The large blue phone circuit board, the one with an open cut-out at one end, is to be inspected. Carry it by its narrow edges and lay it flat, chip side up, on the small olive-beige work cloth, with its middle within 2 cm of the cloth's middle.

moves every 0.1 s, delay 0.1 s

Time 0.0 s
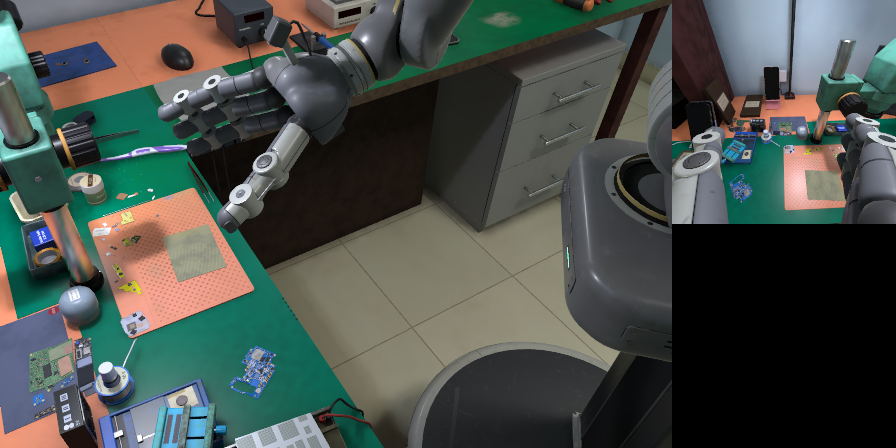C544 R467598374418539458455504589153t500408676i530590678m500590678r470590678e573488384

hold
Ri500503499r500503499
Ri500513494r500513494
Ri500521490r500521490
Ri500528482r500528482
Ri500521485r500521485
Ri500512490r500512490
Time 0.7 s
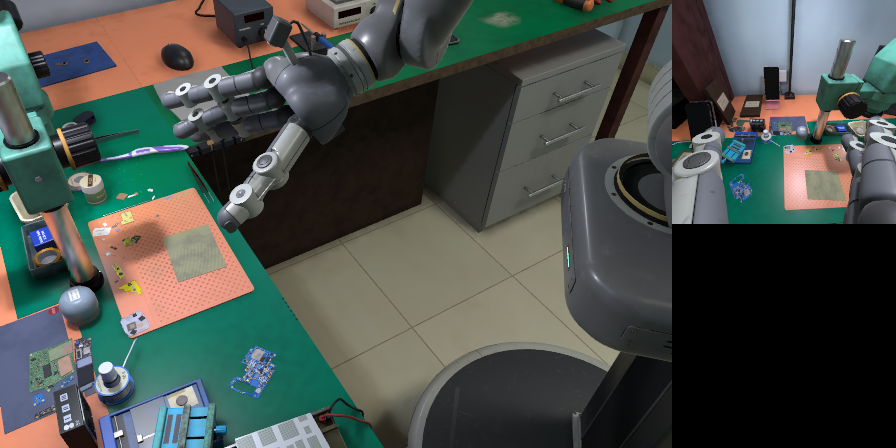C544 R467598374418539458455504589153t500407676i530614666m500590678r470614666e573488384

hold
R500500500i500508494r500508494
Rt500501500i500507494m500499500r500507494
R501502498502500499500t500509500m500491500
R502505495505500498500t500512500m500488500
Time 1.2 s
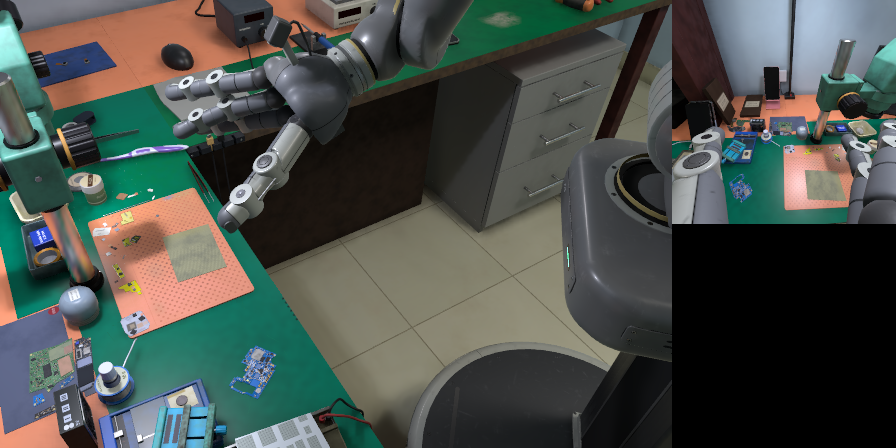C544 R467598374419540458455504589153t500408676i530623659m500589678r470623659e573488384

R504509490508501498500t500511500m500489500
R505512487511501497500t500509499m500490499
R505514485514500495500t500508499m500489499
R506516484516499495500t500507500m500489500
R506517483517498494500t500507500m500488500
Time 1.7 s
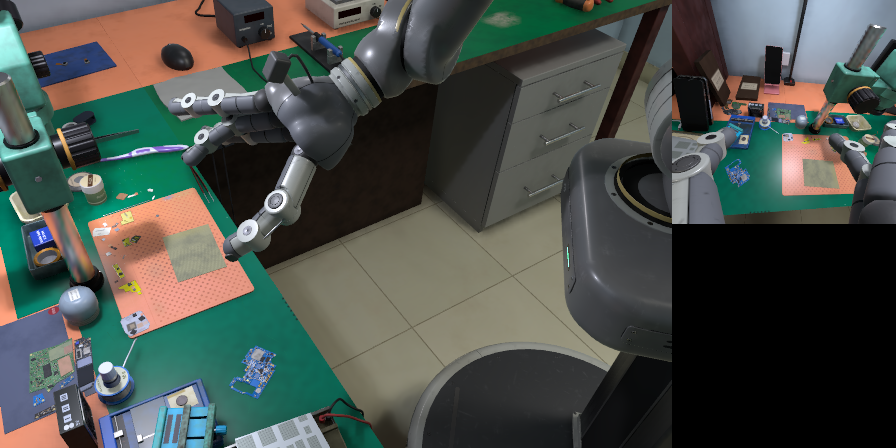C544 R470605368421552467455488589124t500424676i530624657m500570678r470624657e577486379

R506516484517497494500t500507500m500488500
R506516485516496494500t500507500m500488500
R505516485515496493500t500508500m500488500
R504516486515495492500t500508500m500488500
R504516487515494491500t500509500m500488495
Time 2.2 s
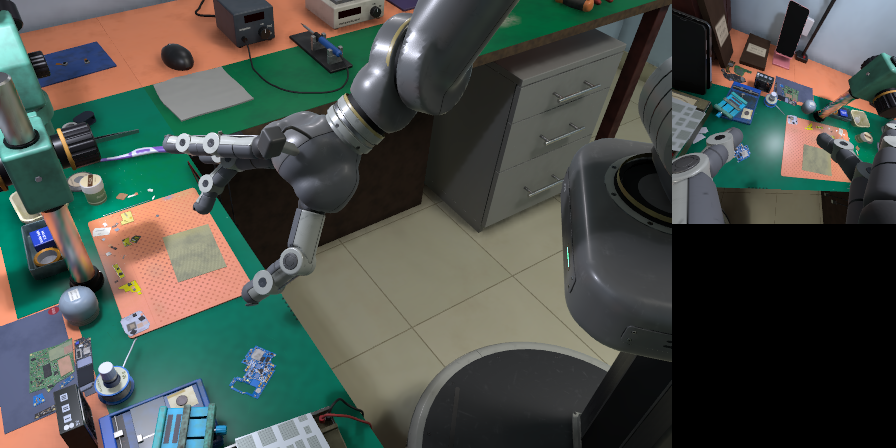C544 R473615359429568481447467578098t500433676i530624657m500553678r470624657e578486374

R504517488513494490500t500509500m500488490
R504516488512493489500t500510499m500487483
R504517489511492488500t500510500m500496493
R502517490510492487500t500510500m500496493
R501516492509493487500t500511494m500499496e480506504
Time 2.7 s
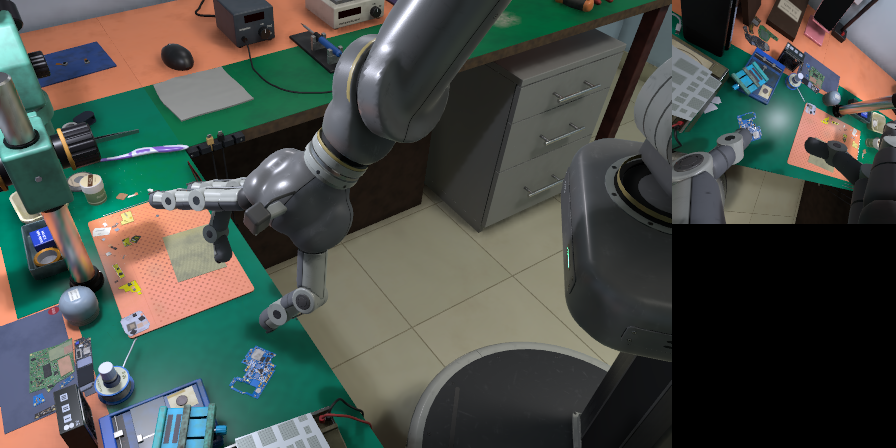C544 R476624353447584490430462561068t500445676i530624657m500537665r470624657e573487370

R501514494507494489500t500512489e479507512
R501513495505494489500t500512485
R501516494504494487500t500510490m500497499
R500518493504494485500t500508500i500498502m500491497r500498502e467515519
R500519494504494484500t500499500i500500499m500500499r500500499e464520522
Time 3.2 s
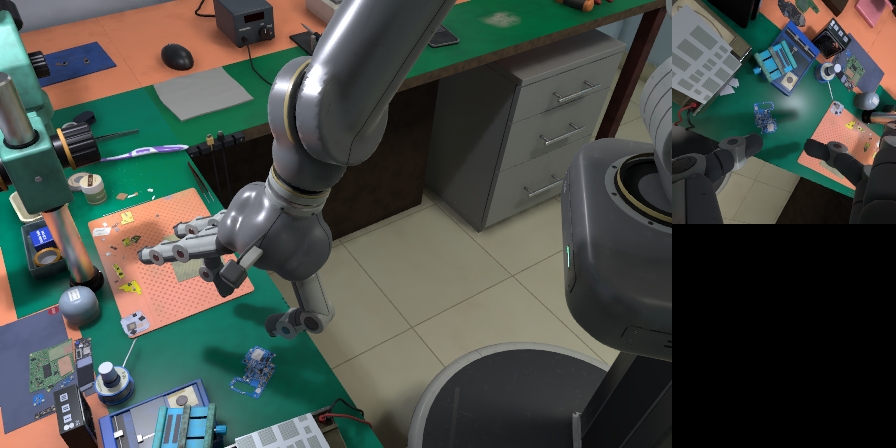C544 R477633350469595496416474547048t500463662i530624657m500534660r470624657e560491375

R499519497503495483500t500499496m500502501e463523523
R500518497501497485500t500498495e465524521
R499516498501499487500t500500495i500505496r500505496e470523519
R500511500501500491500i500505496m500501500r500505496e478519514
R499508500500500494500e486513509
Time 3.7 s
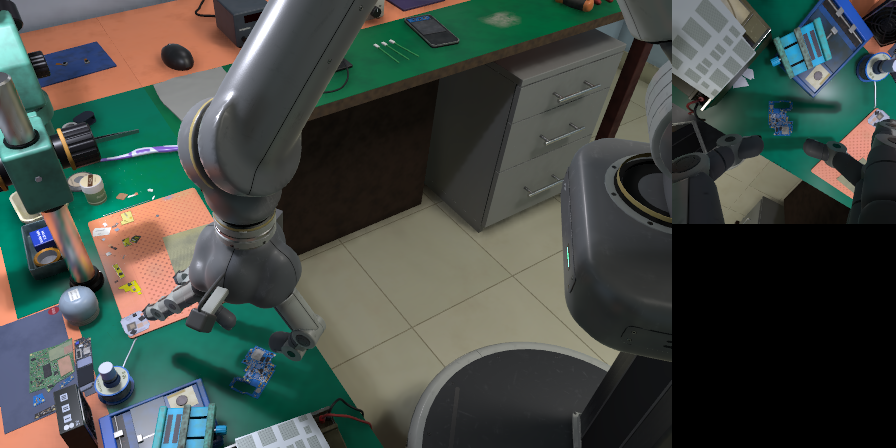C544 R478643348496600500409496541048t500463658i530621660m500534660r470621660e541503386

R500504500500500497500e492507504
hold
R500499500
hold
hold
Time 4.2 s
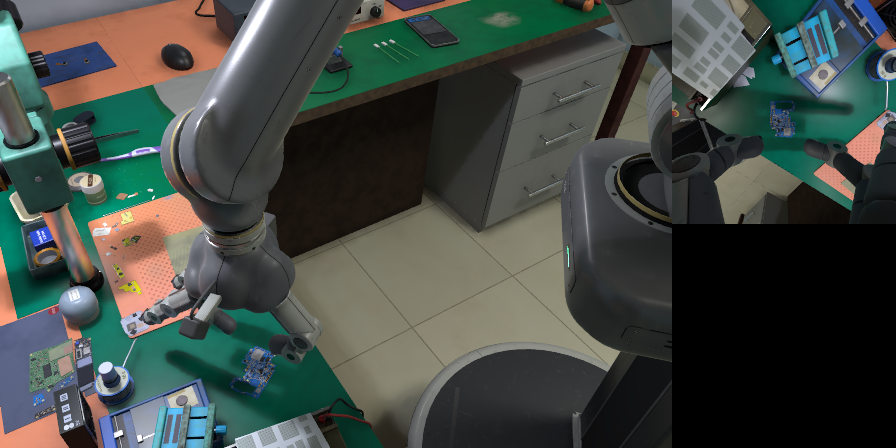C544 R478644348500600500409500541048t500463658i530625657m500534660r470625657e537507388

hold
R500506500e495505505
R501514499e490511509
R501521499e487516510
R501523499e485517509
R500520500e488513506
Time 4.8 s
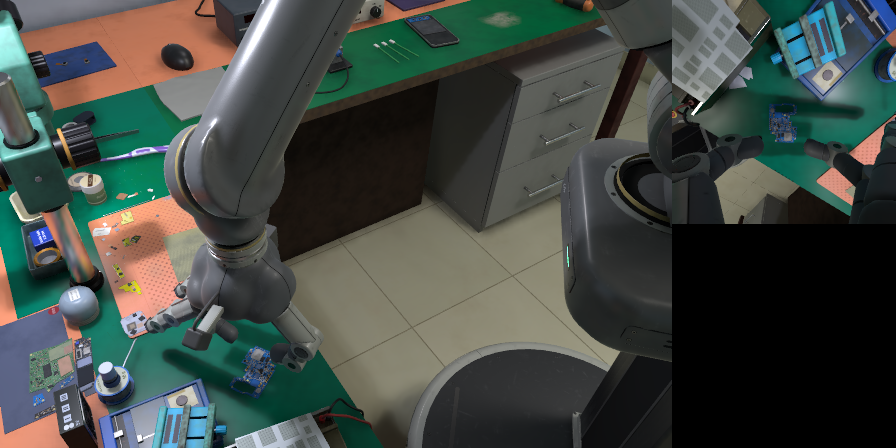C544 R478650347500600500409500541048t500463658i530625657m500534660r470625657e533511391

R500515500
R501512499
R500510500
R500506500
R501503500
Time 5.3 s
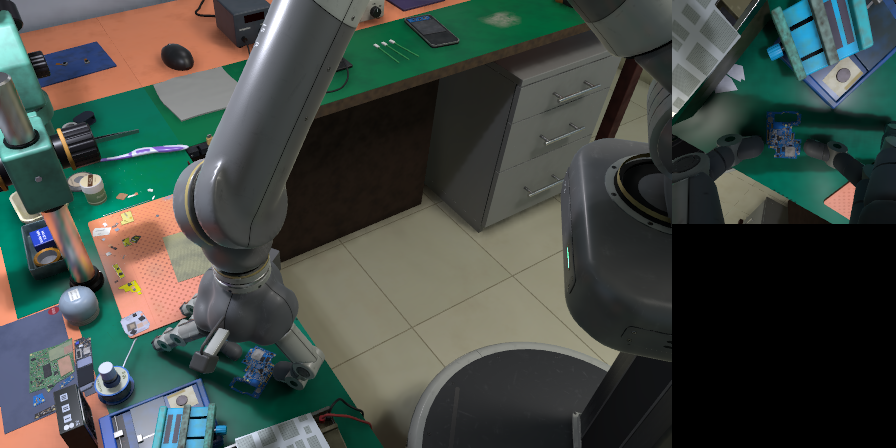C544 R478658347500600500409500541047t500464657i530625657m500534659r470625657e528517392

Rm500501501
hold
Rt500503501m500497501
Rt500504501m500496501
hold
Rt500506501m500496501
Rm500496501
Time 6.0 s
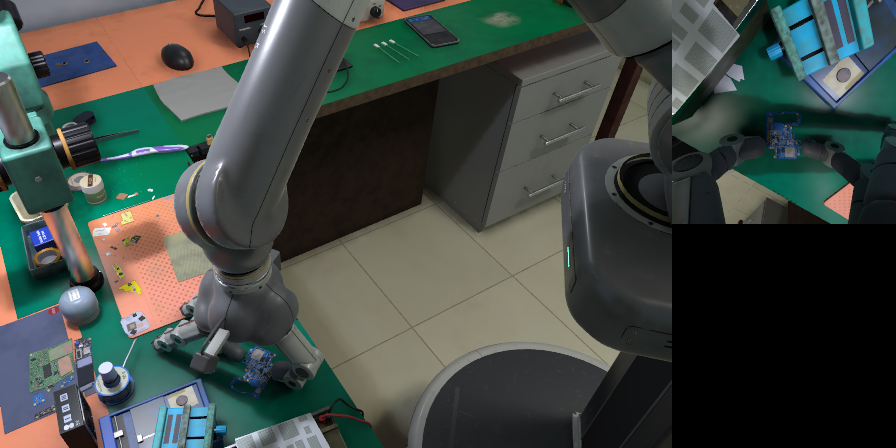C544 R478658347500600500409500541041t500466657i530625657m500531659r470625657e528517392

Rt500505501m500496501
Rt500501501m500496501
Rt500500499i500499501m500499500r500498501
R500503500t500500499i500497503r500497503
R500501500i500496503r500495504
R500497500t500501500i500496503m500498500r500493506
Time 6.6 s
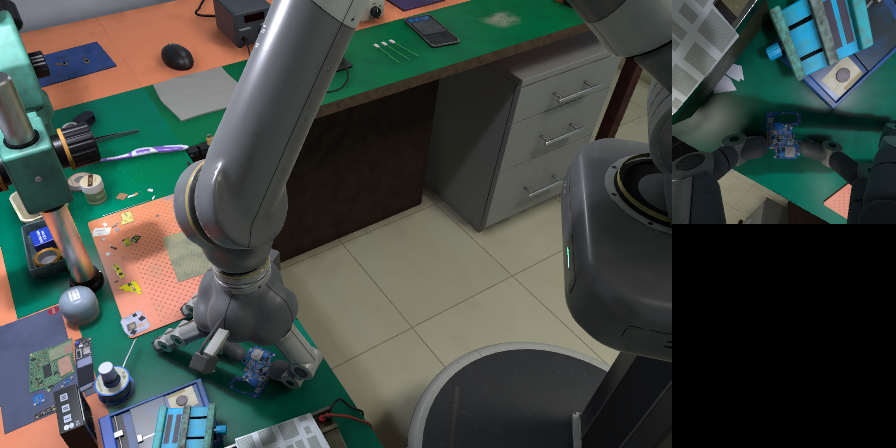C544 R478658347500600500409500541037t500468657i530623658m500529659r470624658e528517392

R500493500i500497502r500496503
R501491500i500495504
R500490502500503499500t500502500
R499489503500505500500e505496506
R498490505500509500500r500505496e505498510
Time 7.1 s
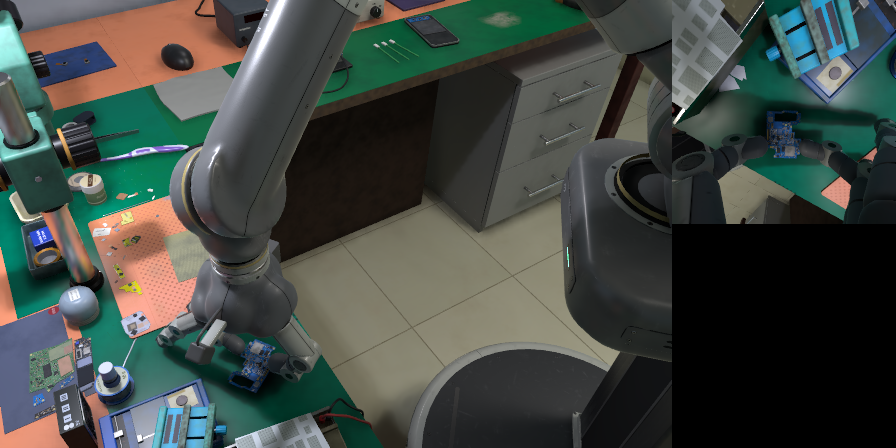C544 R478654348500600500410500543036t500469658i530617664m500528660r470615665e530515392

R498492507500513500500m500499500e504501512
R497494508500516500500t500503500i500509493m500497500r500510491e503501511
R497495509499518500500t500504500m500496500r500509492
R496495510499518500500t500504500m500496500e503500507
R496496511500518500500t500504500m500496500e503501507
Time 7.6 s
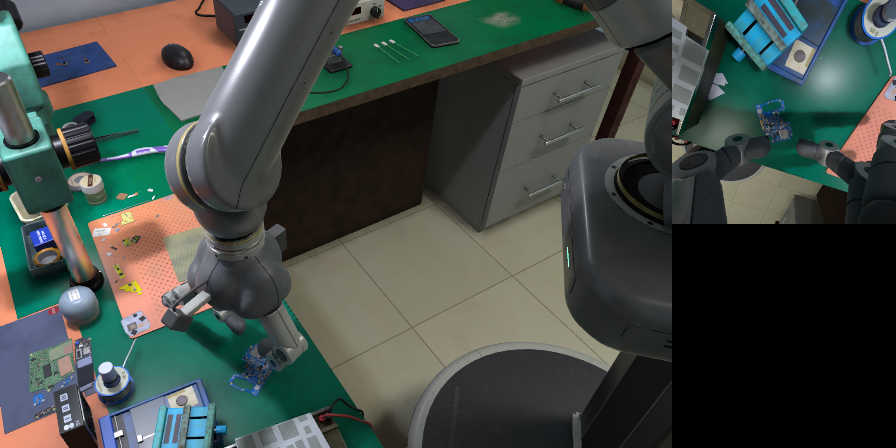C544 R476650352500600500426500567029t500472658i530623658m500524660r470619662e533514397

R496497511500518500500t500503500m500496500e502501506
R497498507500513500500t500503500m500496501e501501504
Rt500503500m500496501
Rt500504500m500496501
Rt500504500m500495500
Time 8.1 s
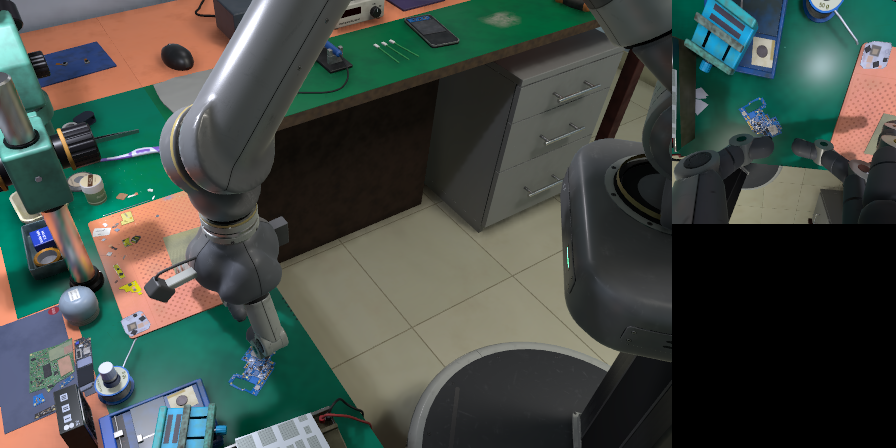C544 R475649356500600500442500582020t500476658i530624658m500519660r470621660e534514400

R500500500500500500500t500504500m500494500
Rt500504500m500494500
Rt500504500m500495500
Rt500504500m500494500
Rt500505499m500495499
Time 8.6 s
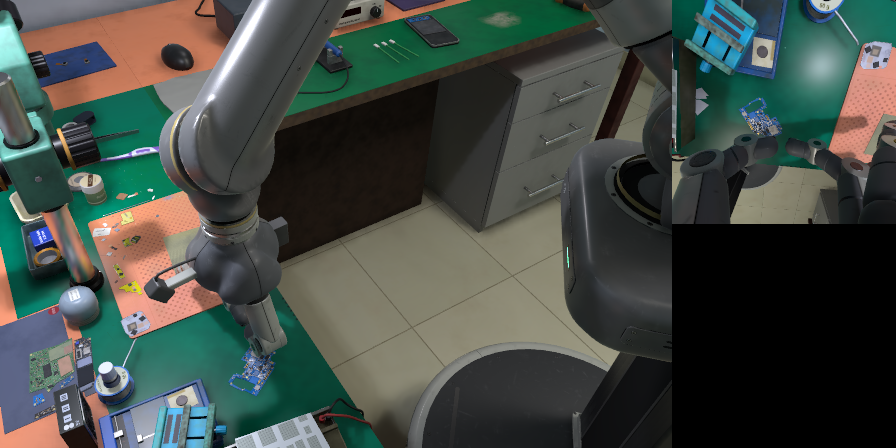C544 R475649356500600500442500582007t500481659i530624658m500511661r470621660e534514400

Rt500505499
R501498500500498500500t500495499m500512499r500505496
R501496498500495500500t500484501m500521500
R502494496500491500500t500478501m500525500
R502494494500486500500t500482502r500501499
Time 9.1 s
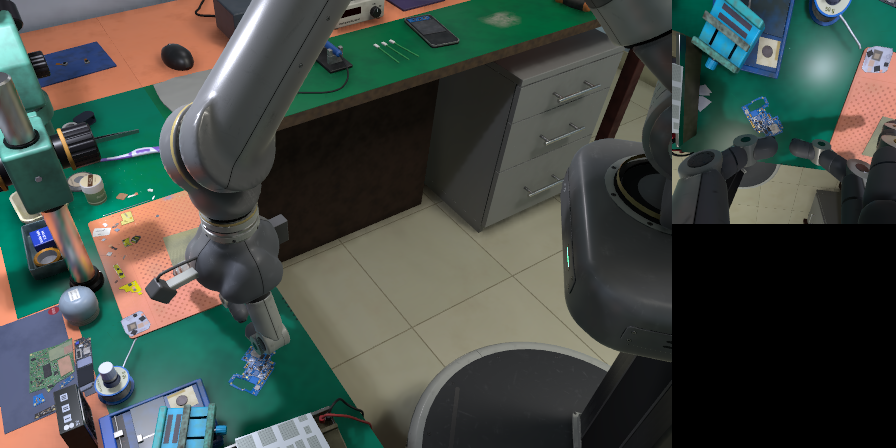C544 R475648355500600500438500578021t500477658i530624658m500521660r470624657e534514401

R502496494500484500500m500510500
R502497494500484499500
R503498493500484499500t500498500
R503500491500484500500t500500499
R504502491500485500500
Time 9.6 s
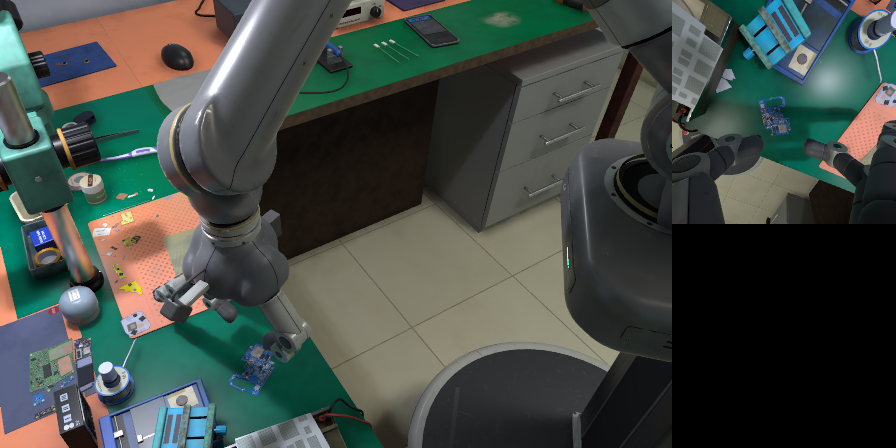C544 R476646351500600500417500556049t500463659i530624658m500534660r470625657e534515403

R503502492500489500500
R502502495500493500500t500500499
hold
hold
hold
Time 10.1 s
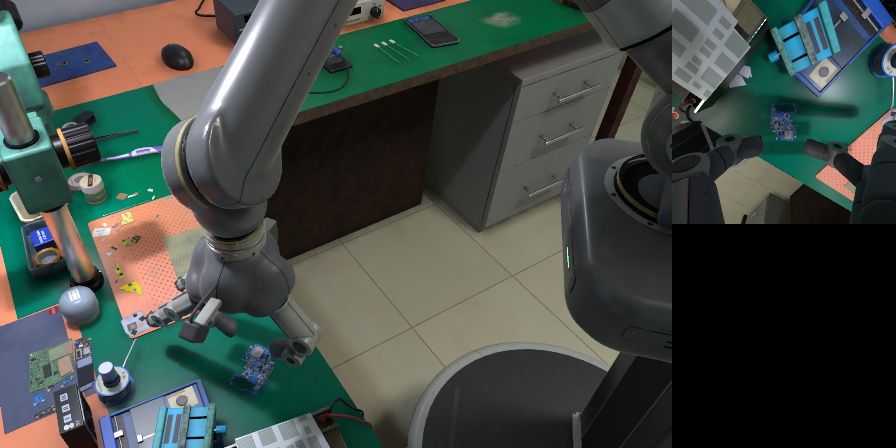C544 R478647348500600500410500543048t500463658i530624658m500534660r470625657e533517404

R500510500
R501520499
R500522499
R500519500
R501516500
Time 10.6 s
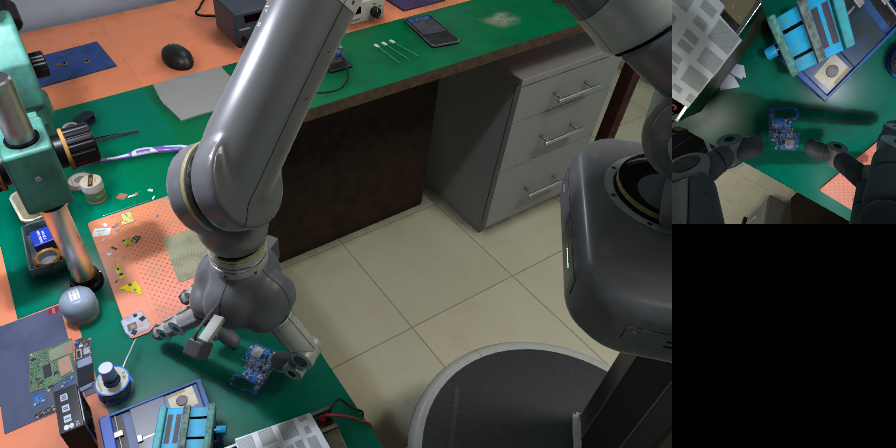C544 R478654348501600500410500543049t500463658i530624658m500535660r470625657e529520403

R500512500
R500506500
hold
hold
Rt500505500m500495501
hold
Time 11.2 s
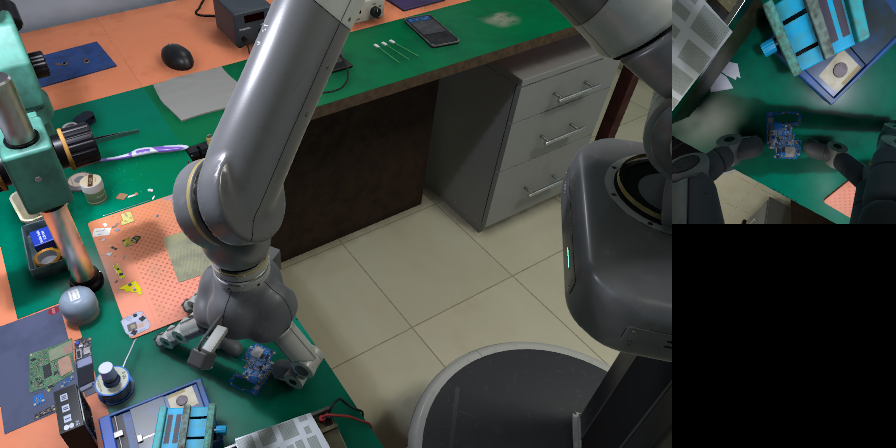C544 R478658348500600500410500543048t500463657i530624658m500534659r470625657e527523403

hold
Rt500506501m500496501
Rm500496501
Rt500505501m500496501
Rt500499500m500499500
Rt500500499i500498501m500498499r500496503
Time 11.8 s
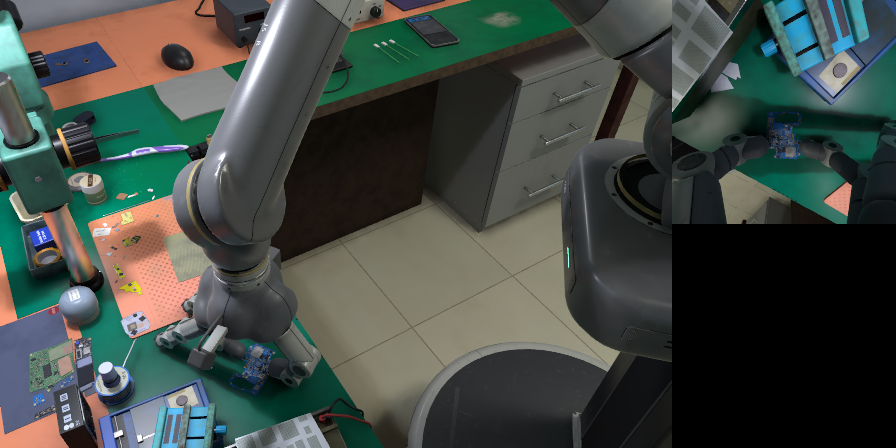C544 R478658348500600500410500543037t500469658i530624658m500529660r470625657e527523403

R500502500i500497503r500495505
R501499500t500501500i500496503m500498500r500493506
R501495500r500493506
R501491500i500498502
R500489501500501500500t500502500i500495503m500498500r500495504
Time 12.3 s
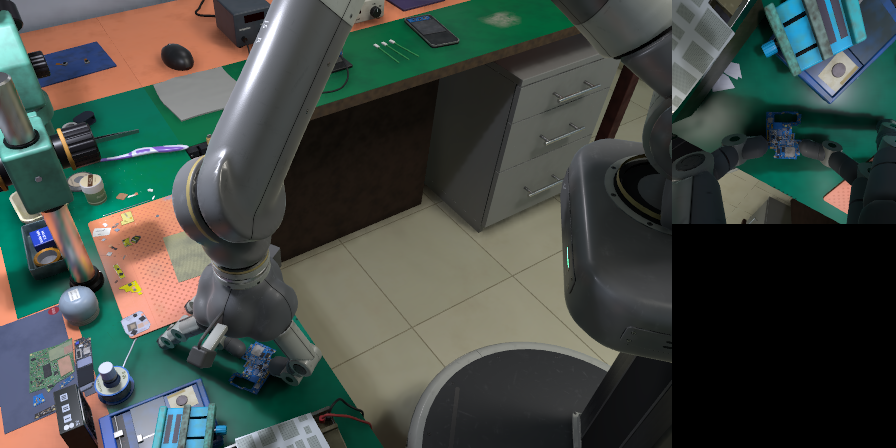C544 R478657348500600500410500543037t500468658i530619662m500529660r470619662e527522403

R499489502500503500500i500495504r500497502
R498490504500507500500t500502499i500496503m500497499r500497502
R498492506500511500500i500498502
R498493508500514500500r500498501
R497494509500517500500
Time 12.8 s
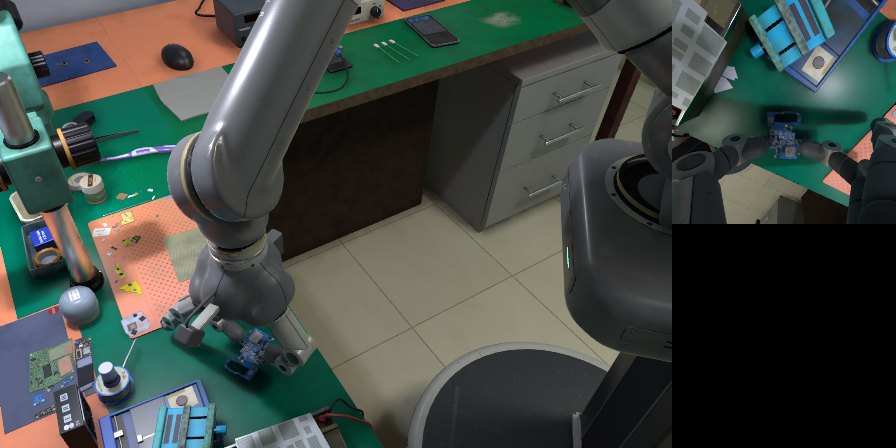C544 R477651350500600500416500554037t500469658i530614666m500529660r470614665e531518403

R496495510500518500500i500501499e505492494
R496495510500518500500
R496496510500518500500
R496497510500518500500i500499500
R496497511500518500500e502501506
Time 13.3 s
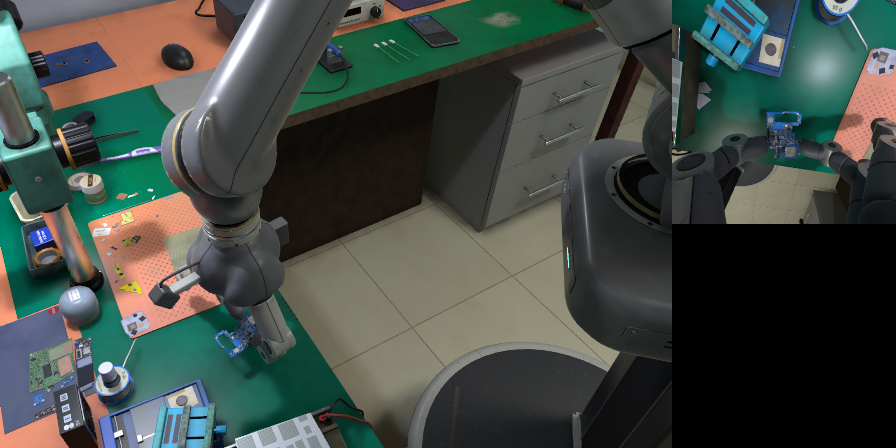C544 R475649356500600500440500580037t500469658i530615665m500529660r470613666e534514401

R496498510500518500500e502502508
R496498511500518500500e502502507
R496498511500518500500e502502508
R496499511500518500500e501501506
R495499512500518500500e501502507
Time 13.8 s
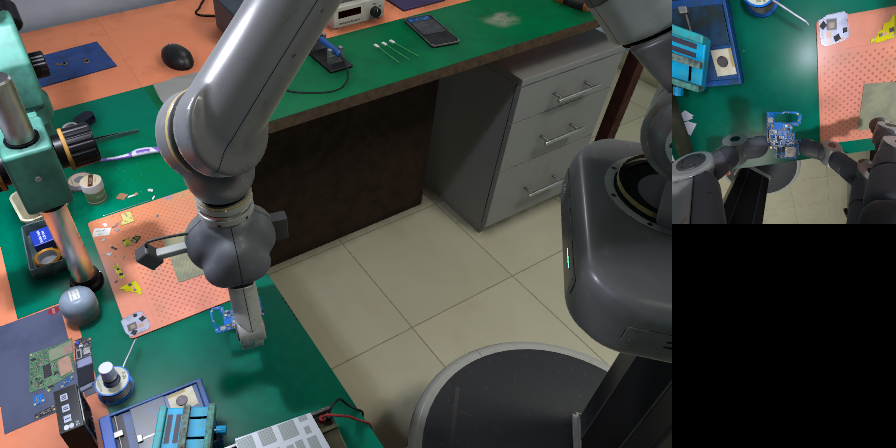C544 R473648362500600500471500596037t500469658i530613666m500529660r470613666e535515404

R495499511500518500500e501503507
R496499511500518500500e502501503
R496499511500517500500e501501503
R495499511500517500500e501503507
R495499511500518500500e500503506
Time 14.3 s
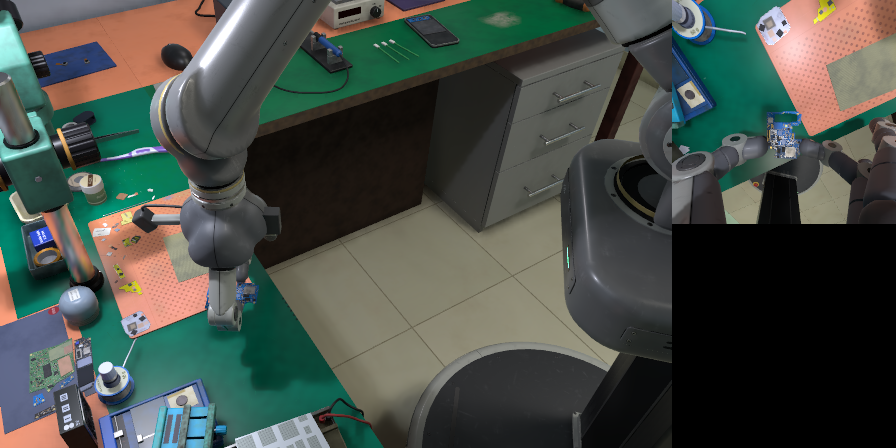C544 R470647368500600500505500600037t500469658i530613666m500529660r470613666e536516407

R495500512500518500500e500504507
R495500512500518500500e500504508
R494500512500518500500e500503506
R493499511500518500500e500505507
R494500511501518500500e500505506
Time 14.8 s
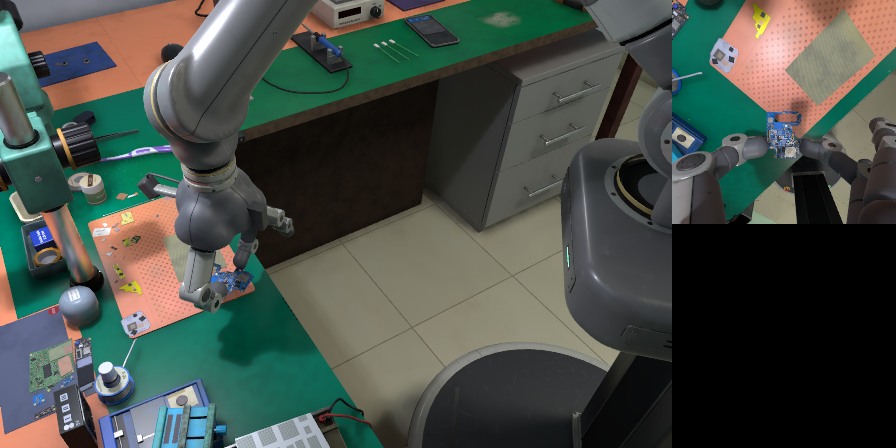C544 R467647374500600500540500592037t500469658i530613666m500529660r470613666e536518411

R494501513501518500500
R493500512500518500500e500503505
R492500512500518500500e500505508
R492501514500518500500e499505507
R491501515500518501500e499508509
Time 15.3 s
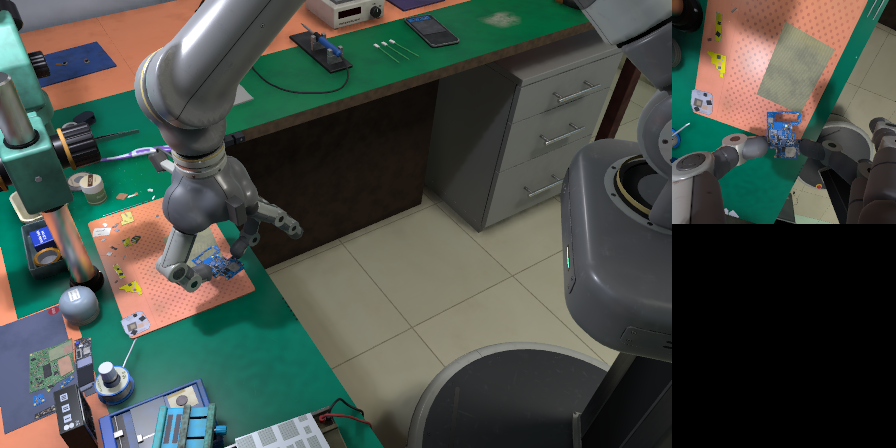C544 R462647381500600500569500572037t500469658i530613666m500529660r470613666e535520414

R489502515500518501500e498508508
R485502518500514500500e495512509
R479504521500507500500e493520514
R478505520e492521513
R483504515e493515506
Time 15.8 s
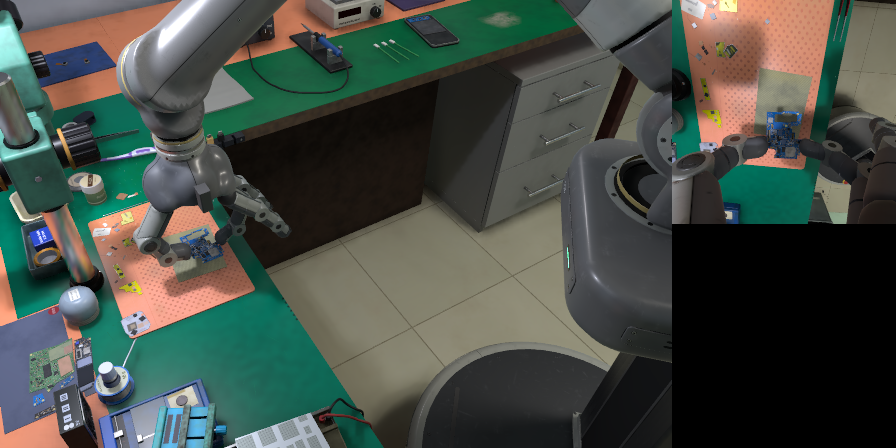C544 R454649391500600500585500553037t500469658i530613666m500529660r470613666e533527420

R489502507e495508501
Re497503500
hold
hold
hold
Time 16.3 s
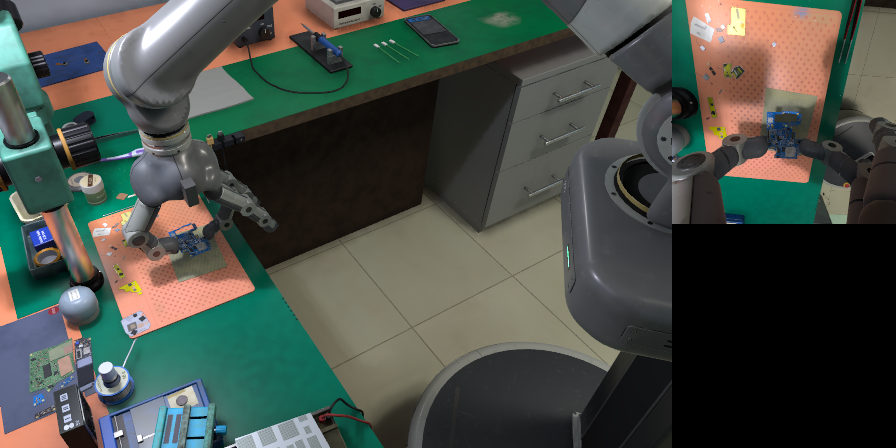C544 R450650393500600500584500554037t500469658i530613666m500529660r470613666e531531422

R501506502
R501513503
R501515502
R500513501
R501511500
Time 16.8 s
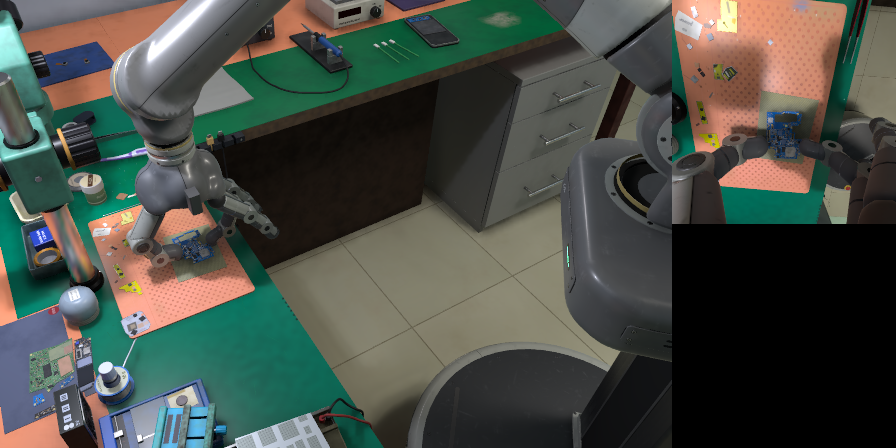C544 R450655394500600500584500554037t500469658i530613666m500529660r470613666e530533422

R500508500
hold
R500502500
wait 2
R500501500t500501500i500501500m500498500r500501500
R500500500t500498500i500505496m500501500r500505496
Rt500495501i500509493m500505501r500510493
R500499500t500494500i500510492m500506500r500510492
